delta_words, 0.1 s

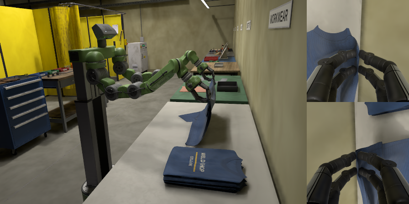R 282 352 1239, 66 72 -19, -69 69 21, 0, tips 18 -8 147, 18 7 146, -18 8 147, -18 -7 148. L 451 352 1811, 66 72 -19, 69 -69 -21, 0, tips 18 7 146, 18 -10 146, -18 -10 146, -18 6 147. Base. Camera 1448, -1 28 96, 100 5 0

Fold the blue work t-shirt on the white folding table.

R right 13 up 3 near 4 tipright 1t501525485i500466478m500464476r500537475 L right 14 up 4 near 4 tipright 1 close 1t500476486i500534478m500534478r500465476
